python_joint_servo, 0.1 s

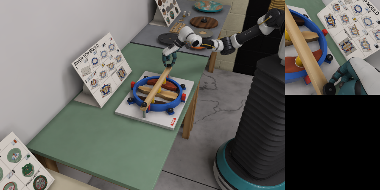R joints 21 39 97 26 -81 22, 519 -470 116, 0 0 -100, 94 -33 0, 13, tips 13 26 124, 16 63 126, 6 45 70, -10 41 62, -22 40 56. Torso joints 371. Base. Camera 1298 706 970, -35 -70 -61, -89 46 -1
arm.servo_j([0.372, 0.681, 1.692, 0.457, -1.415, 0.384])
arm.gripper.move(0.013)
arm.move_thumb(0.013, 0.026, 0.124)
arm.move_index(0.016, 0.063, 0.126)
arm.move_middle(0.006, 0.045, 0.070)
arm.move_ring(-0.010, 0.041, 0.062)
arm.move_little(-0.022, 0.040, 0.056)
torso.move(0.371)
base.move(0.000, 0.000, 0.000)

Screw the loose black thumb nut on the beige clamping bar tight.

arm.servo_j([0.372, 0.680, 1.692, 0.456, -1.418, 0.385])
arm.gripper.move(0.017)
arm.move_thumb(0.015, 0.023, 0.124)
arm.move_index(0.015, 0.067, 0.126)
arm.move_middle(0.006, 0.045, 0.069)
arm.move_little(-0.021, 0.040, 0.055)
